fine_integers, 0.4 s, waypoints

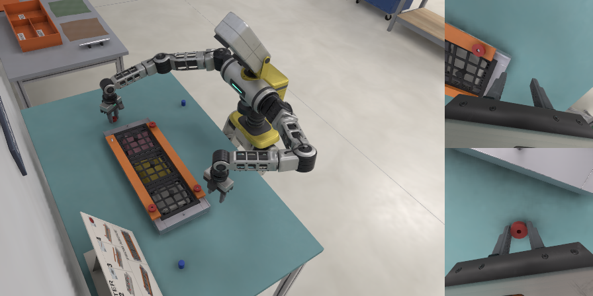R 573 -402 16, 0 0 -100, 87 50 0, 32. L 422 346 160, 0 0 -100, -26 97 0, 50. Base. Camera 913 960 1267, -43 -54 -73, -84 54 9
57293,-40227,1616,-15687,-27186,-50,3227,42232,34561,15983,-4146,31130,-17,4987,0,0,0

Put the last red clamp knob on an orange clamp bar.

57192,-40784,4441,-15692,-27182,-52,2031,42207,34550,15990,-4147,31129,-18,4987,1,0,0
